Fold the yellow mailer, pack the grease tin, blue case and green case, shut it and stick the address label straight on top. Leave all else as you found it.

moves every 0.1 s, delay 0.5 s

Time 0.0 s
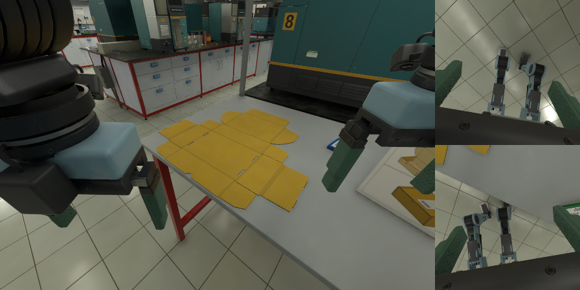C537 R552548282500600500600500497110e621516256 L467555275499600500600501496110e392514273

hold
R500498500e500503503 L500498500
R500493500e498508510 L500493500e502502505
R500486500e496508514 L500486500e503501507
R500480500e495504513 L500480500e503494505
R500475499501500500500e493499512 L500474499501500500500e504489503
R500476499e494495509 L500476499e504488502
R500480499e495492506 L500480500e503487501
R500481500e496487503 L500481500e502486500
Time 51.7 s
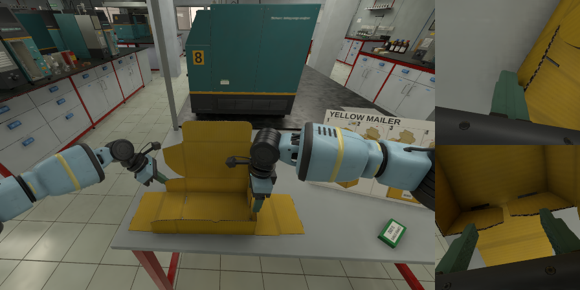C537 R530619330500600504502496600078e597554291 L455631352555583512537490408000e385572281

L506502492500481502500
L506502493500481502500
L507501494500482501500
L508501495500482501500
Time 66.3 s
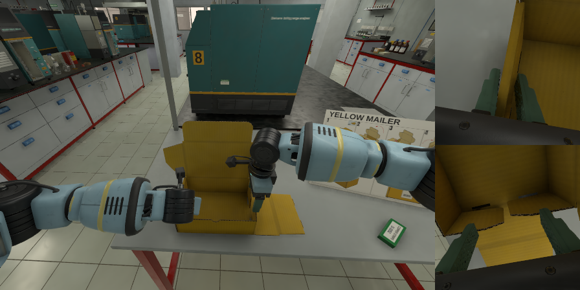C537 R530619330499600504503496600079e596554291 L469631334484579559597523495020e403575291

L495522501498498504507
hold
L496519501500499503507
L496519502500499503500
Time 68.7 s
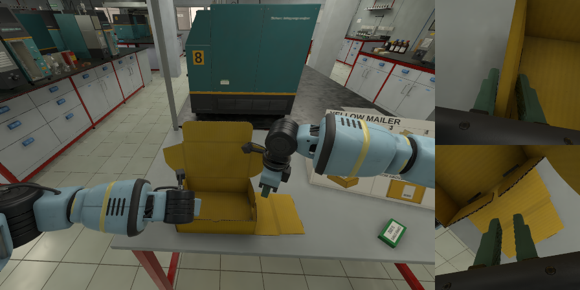C537 R540612330500600505546496589010e605550286 L469633334483580557597524496023e403576291

R521507501499520500497
R521509501500519499500
R522511501499519499500
R522513501499519500500
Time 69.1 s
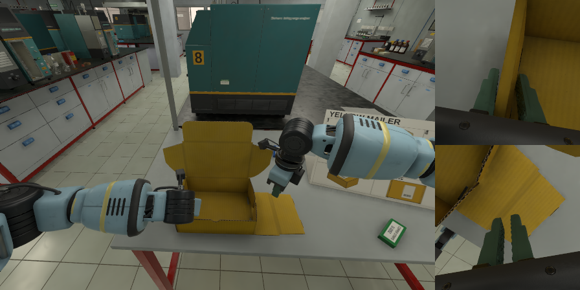C537 R549612329501600503570497572010e611550283 L469633334483580557597524496023e403576291

R522515502499519500500
R523517502499519499500
R522518501499519499495
R522521501500520499500e508505492
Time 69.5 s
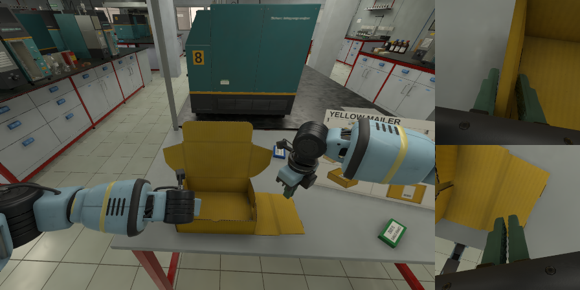C537 R558615328502600502588497548005e616551279 L469633334483580557597524496023e403576291

R521521501500518500500
R513513502500511500500
R504506502
hold
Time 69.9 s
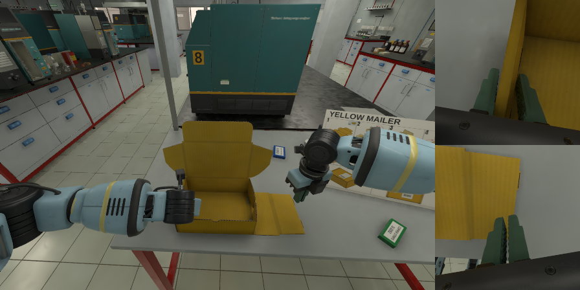C537 R568622328503600501598497521000e620554275 L469633334483580557597524496023e403576291

R500501502499500500500
hold
hold
hold
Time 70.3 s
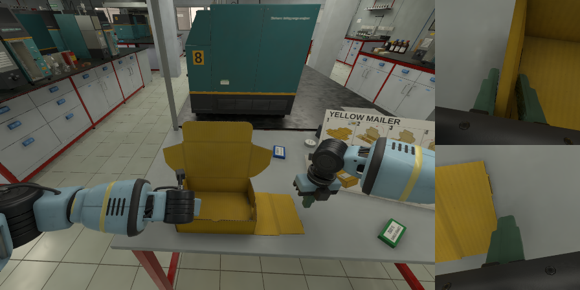C537 R574627328503600501600497503000e622556272 L469633334483580557597524496023e403576291

hold
R499502502
R499503502
hold
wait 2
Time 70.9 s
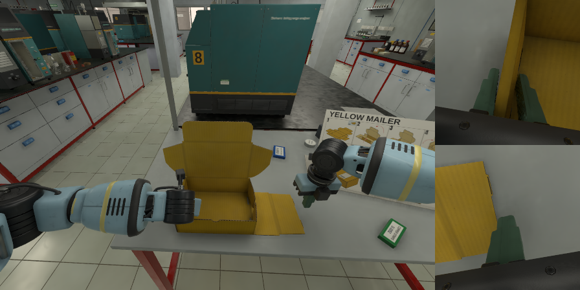C537 R574627328503600500600497503000e622556273 L469633334483580557597524496023e403576291

R499516502
R498530502500501500500
R499529501
R500519502
R498510502
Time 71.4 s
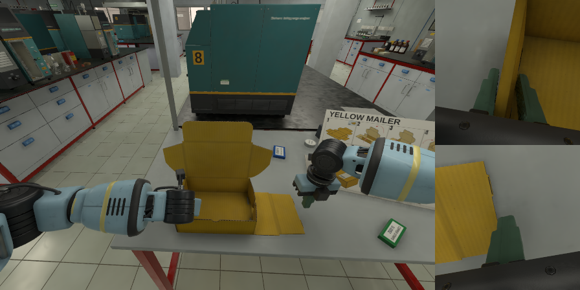C537 R573627328503600500600497503000e622556273 L469633334483580557597524496023e403576291

R495504502
R493504502
R491504502
R492503502
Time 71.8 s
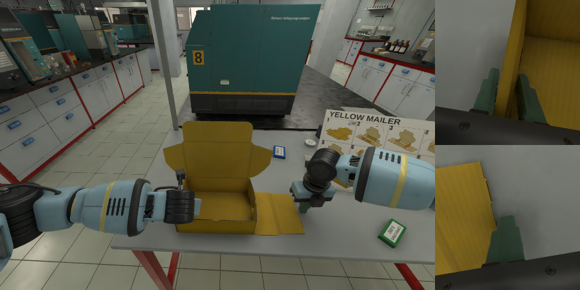C537 R573637328503600500600497502000e621561273 L469633334483580557597524496023e403576291

R494502501
R496501502502500505500
R496499502504499511500
R496498502506499514500
